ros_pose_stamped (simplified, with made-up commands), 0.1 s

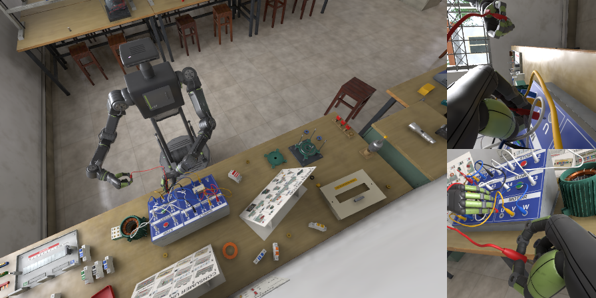R 401 -337 887, -2 87 -50, 100 4 4, 0, tips 20 35 106, 24 55 107, 6 45 63, -10 43 56, -22 42 51. L 563 -161 887, 60 -49 -63, 54 83 -13, 1, tips 12 -37 124, 21 -55 127, 4 -52 125, -13 -47 122, -28 -49 109. Base. Camera 1087 5 2018, -48 18 -86, 42 90 -4
right_pose: {position: {x: 0.4008, y: -0.3368, z: 0.8872}, orientation: {x: -0.592, y: -0.632, z: -0.360, w: 0.349}}
right_gripper: {position: 0.0000}
right_thumb: {thumb_x: 0.0202, thumb_y: 0.0354, thumb_z: 0.1062}
right_index: {index_x: 0.0237, index_y: 0.0553, index_z: 0.1073}
right_middle: {middle_x: 0.0062, middle_y: 0.0445, middle_z: 0.0628}
right_ring: {ring_x: -0.0100, ring_y: 0.0429, ring_z: 0.0562}
right_little: {little_x: -0.0218, little_y: 0.0420, little_z: 0.0509}
left_pose: {position: {x: 0.5631, y: -0.1614, z: 0.8874}, orientation: {x: 0.233, y: 0.872, z: -0.177, w: 0.392}}
left_gripper: {position: 0.0015}
left_thumb: {thumb_x: 0.0118, thumb_y: -0.0369, thumb_z: 0.1243}
left_index: {index_x: 0.0207, index_y: -0.0550, index_z: 0.1269}
left_middle: {middle_x: 0.0039, middle_y: -0.0517, middle_z: 0.1248}
left_ring: {ring_x: -0.0128, ring_y: -0.0471, ring_z: 0.1215}
left_little: {little_x: -0.0277, little_y: -0.0492, little_z: 0.1093}
base: {forward: 0.0000, left: 0.0000, turn_left: 0.000}

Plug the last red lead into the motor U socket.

right_pose: {position: {x: 0.4009, y: -0.3368, z: 0.8873}, orientation: {x: -0.592, y: -0.632, z: -0.360, w: 0.349}}
right_thumb: {thumb_x: 0.0223, thumb_y: 0.0465, thumb_z: 0.1003}
right_index: {index_x: 0.0210, index_y: 0.0456, index_z: 0.1014}
right_middle: {middle_x: 0.0062, middle_y: 0.0446, middle_z: 0.0632}
right_ring: {ring_x: -0.0102, ring_y: 0.0424, ring_z: 0.0559}
right_little: {little_x: -0.0214, little_y: 0.0417, little_z: 0.0511}
left_pose: {position: {x: 0.5630, y: -0.1618, z: 0.8866}, orientation: {x: 0.232, y: 0.874, z: -0.173, w: 0.390}}
left_gripper: {position: 0.0000}
left_thumb: {thumb_x: 0.0162, thumb_y: -0.0531, thumb_z: 0.1188}
left_index: {index_x: 0.0196, index_y: -0.0406, index_z: 0.1221}
left_middle: {middle_x: 0.0043, middle_y: -0.0484, middle_z: 0.1230}
left_little: {little_x: -0.0275, little_y: -0.0499, little_z: 0.1093}
base: {forward: 0.0000, left: -0.0002, turn_left: 0.000}
